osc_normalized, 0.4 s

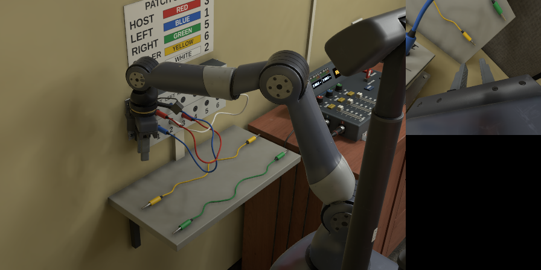R 521 256 188, 3 6 -100, -91 41 0, 28. Camera -412 912 953, 62 -58 -53, -68 -73 0

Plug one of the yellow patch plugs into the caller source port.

[0.000, 0.149, -0.612, -0.007, -0.002, 0.532, 0.49]
